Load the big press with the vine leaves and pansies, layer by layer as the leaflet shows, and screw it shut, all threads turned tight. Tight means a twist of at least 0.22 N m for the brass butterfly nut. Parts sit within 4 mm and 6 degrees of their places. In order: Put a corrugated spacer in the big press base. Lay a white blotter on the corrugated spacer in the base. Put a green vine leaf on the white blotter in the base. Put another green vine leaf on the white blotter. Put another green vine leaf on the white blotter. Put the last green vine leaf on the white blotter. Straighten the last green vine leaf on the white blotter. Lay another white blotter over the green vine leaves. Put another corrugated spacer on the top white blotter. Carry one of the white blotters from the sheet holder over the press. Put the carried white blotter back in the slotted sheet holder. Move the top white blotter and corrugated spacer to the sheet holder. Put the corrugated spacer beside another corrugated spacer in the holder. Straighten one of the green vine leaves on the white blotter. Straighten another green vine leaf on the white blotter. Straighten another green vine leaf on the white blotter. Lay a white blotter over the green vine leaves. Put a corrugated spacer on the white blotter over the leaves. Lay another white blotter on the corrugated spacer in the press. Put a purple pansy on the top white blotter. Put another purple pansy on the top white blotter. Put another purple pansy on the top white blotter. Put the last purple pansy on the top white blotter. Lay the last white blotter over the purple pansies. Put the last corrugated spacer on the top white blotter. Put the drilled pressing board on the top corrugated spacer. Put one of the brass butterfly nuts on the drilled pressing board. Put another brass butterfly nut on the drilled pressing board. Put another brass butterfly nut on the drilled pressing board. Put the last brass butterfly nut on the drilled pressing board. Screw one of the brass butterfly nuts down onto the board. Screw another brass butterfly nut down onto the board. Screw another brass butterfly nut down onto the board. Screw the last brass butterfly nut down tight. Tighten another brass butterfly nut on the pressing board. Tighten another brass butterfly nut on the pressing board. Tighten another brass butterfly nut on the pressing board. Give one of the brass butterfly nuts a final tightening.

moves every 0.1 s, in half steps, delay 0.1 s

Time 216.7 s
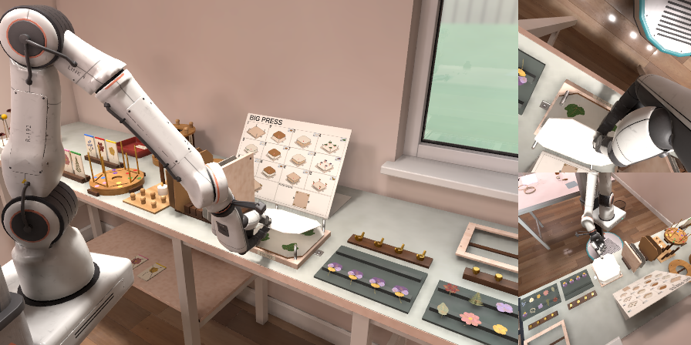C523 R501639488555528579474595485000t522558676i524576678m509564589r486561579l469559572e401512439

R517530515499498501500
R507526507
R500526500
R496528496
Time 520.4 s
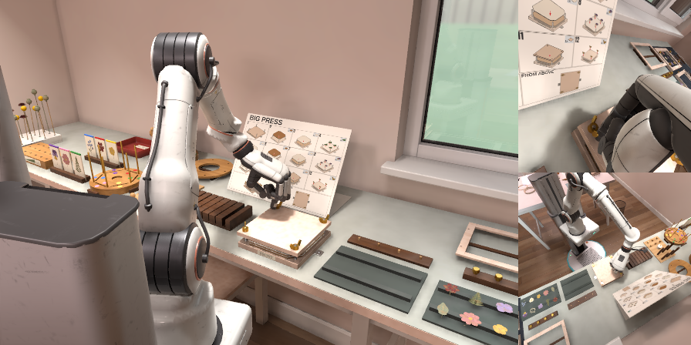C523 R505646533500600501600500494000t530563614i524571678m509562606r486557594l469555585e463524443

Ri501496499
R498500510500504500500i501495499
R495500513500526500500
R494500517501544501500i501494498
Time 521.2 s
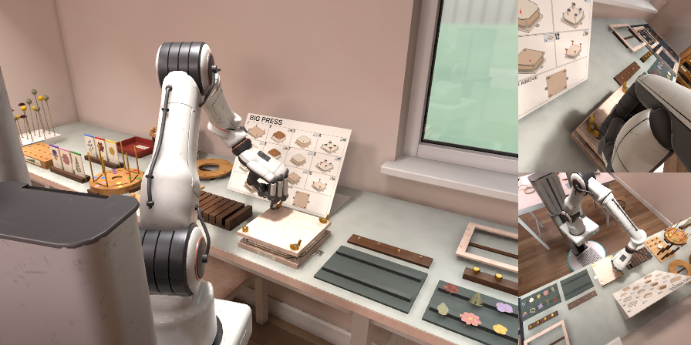C523 R504646534500600500595500470000t530563614i523574679m509562606r486557594l469555585e463529450

R501500513503502500500
R499500517503520500500i502488496
R499500523503536500500i502487496
R498500521503528500500i502486495
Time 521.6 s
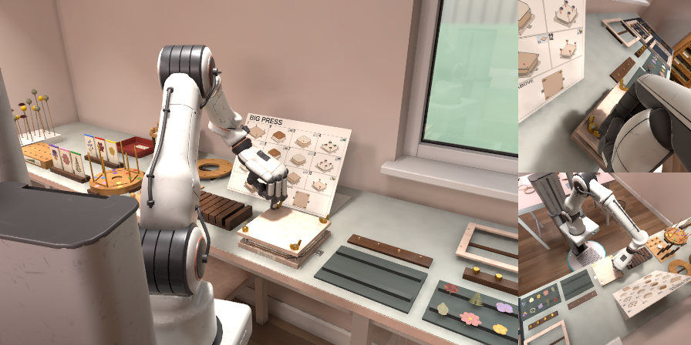C523 R504646534500600500591500459000t530563614i523576679m509562606r486557594l469555585e463531452

Ri503480493
Ri503482494
Ri503481494
R498498516i504480493
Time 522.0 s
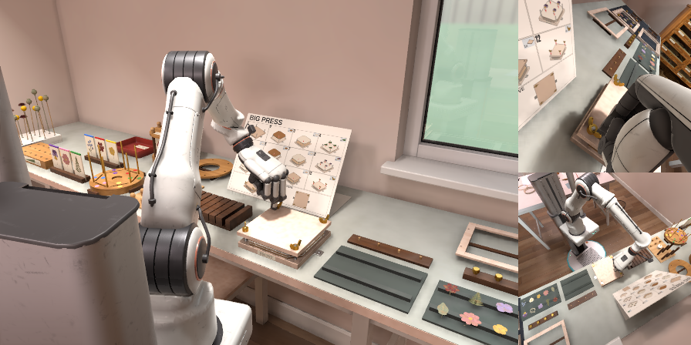C523 R505647535501600500587500451000t530563614i523576679m509562606r486557594l469555585e464534455

R504498502i504478492
R510496485i504477492
R515484478i503478492
R512468472501494499500i503481492
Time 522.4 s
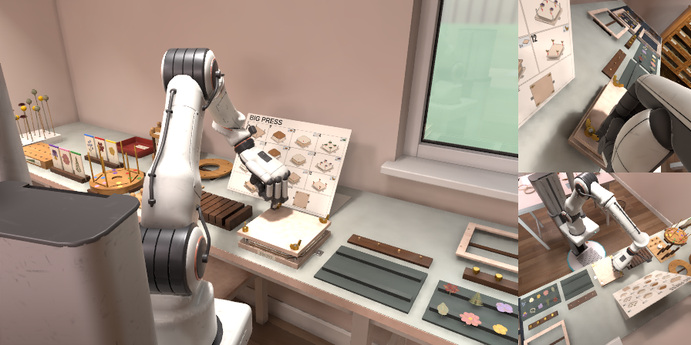C523 R506647532501600501587500452000t530563614i525565676m509562606r486557594l469555585e464532454

R494466456501476499500
R475478436500454500500i500498499
R463488420499440499500i499503501
R457496414500434497500i499505502
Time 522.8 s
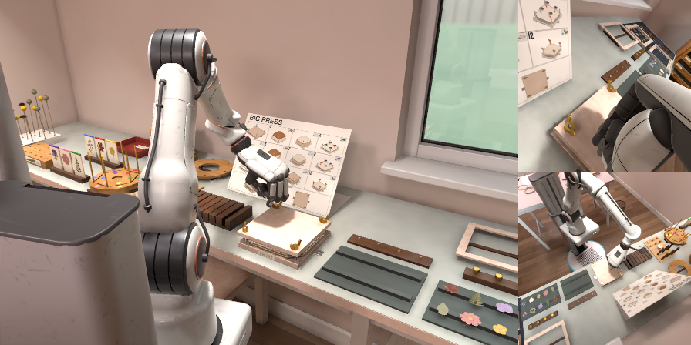C523 R504641522501600501596500474000t529561615i526560674m509562606r486557594l469555585e462523441

R456500415500436500500i499507502
R460502422499440501500i499503501
R468502434497450500500i499503501
R478502450499464501500
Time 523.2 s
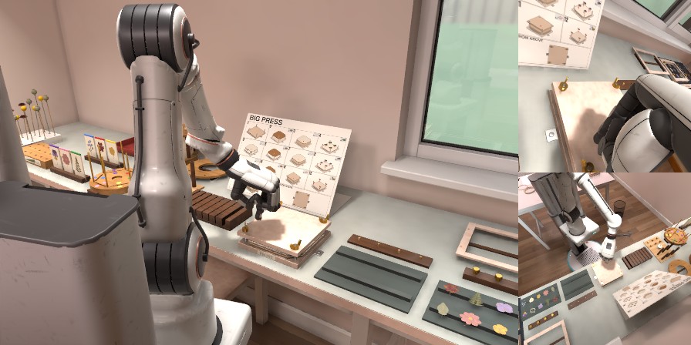C523 R495641505501600501598499521000t529562614i525564676m509562606r486557594l469555585e459512415

R487500471499478501500
Ri499502501
R499498499
R500500500
